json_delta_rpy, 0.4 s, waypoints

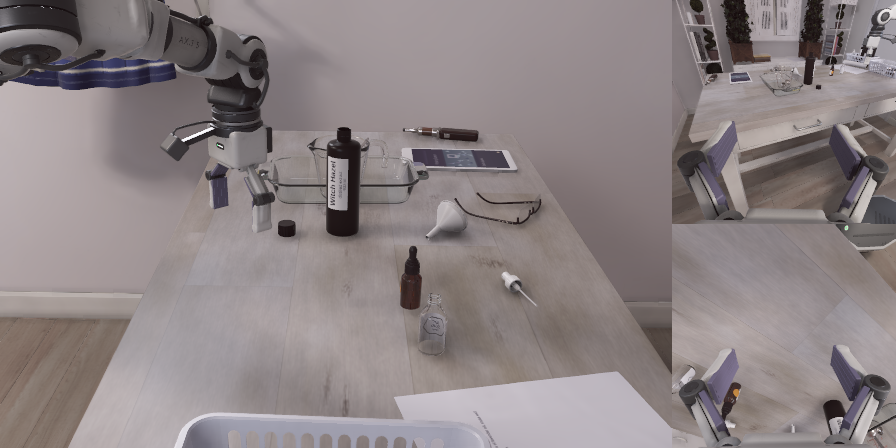R 418 -491 1023, 0 0 -100, 0 100 0, 96. L 506 360 1088, 48 -88 -7, -88 -48 -2, 96. Camera -125 -1372 1452, 58 71 -39, 78 -63 1

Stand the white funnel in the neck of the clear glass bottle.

{"right": {"position": {"x": 43.7, "y": 1.7, "z": -6.0}, "rotation": {"roll": 2.1, "pitch": -5.0, "yaw": -20.0}, "grip": 0.80}, "left": {"position": {"x": -0.1, "y": 0.1, "z": -0.3}, "rotation": {"roll": 0.0, "pitch": -0.1, "yaw": 0.0}}}
